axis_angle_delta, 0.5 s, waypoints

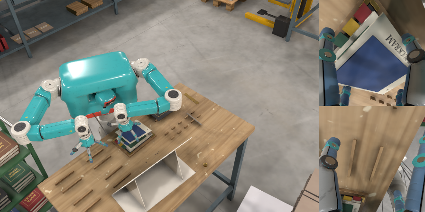R 382 -143 93, 2 0 -100, -100 4 -2, 126, tips 0 -73 123, 95 0 110, 0 72 124, -96 0 109. L 324 93 79, -8 13 -99, -88 -47 1, 124, tips 0 68 124, 80 0 120, 0 -69 124, -84 0 118. Base. Camera 1537 -59 1494, -68 19 -71, 31 95 -4

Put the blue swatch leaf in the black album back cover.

right position: 0.0 0.0 0.0; thumb: 0.0 0.0 0.0; index: 0.1 0.0 -0.1; middle: 0.0 -0.1 0.0; ring: 0.1 0.0 0.1
left position: 0.1 0.0 -0.6; rotation: 0.96 0.25 0.11 2.2; gripper: 10.9; thumb: 0.0 -2.8 0.3; index: 0.0 0.0 0.0; middle: 0.0 4.4 0.2; ring: -0.1 0.0 0.0
base: 0.0 0.0 0.0
